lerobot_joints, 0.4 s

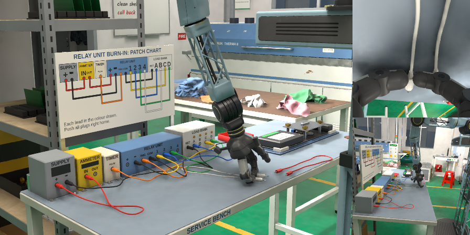R joints -18 83 -16 111 34 1 41, 461 -83 7, -18 -31 -93, 51 -84 19, 5, tips 0 -16 157, 30 118 162, 0 12 160, -30 119 161. Torso joints 848. Base. Camera -629 1091 571, 78 -59 -21, -61 -79 -1
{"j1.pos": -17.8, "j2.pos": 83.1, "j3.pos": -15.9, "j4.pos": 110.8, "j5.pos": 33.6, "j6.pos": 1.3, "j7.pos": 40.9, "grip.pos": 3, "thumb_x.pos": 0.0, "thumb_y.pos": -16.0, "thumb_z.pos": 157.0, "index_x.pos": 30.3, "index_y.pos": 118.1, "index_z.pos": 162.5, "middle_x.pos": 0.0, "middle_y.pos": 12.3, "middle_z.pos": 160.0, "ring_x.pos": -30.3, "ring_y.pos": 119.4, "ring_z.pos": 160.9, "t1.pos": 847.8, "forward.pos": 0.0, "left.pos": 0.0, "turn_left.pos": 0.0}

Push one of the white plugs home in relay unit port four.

{"j1.pos": -20.2, "j2.pos": 81.9, "j3.pos": -17.1, "j4.pos": 112.9, "j5.pos": 34.6, "j6.pos": 0.5, "j7.pos": 42.0, "grip.pos": 0, "thumb_x.pos": 0.0, "thumb_y.pos": -9.2, "thumb_z.pos": 153.9, "index_x.pos": 30.3, "index_y.pos": 105.1, "index_z.pos": 171.1, "middle_x.pos": 0.0, "middle_y.pos": 0.2, "middle_z.pos": 153.5, "ring_x.pos": -30.3, "ring_y.pos": 106.9, "ring_z.pos": 169.4, "t1.pos": 847.8, "forward.pos": 0.0, "left.pos": 0.0, "turn_left.pos": 0.0}
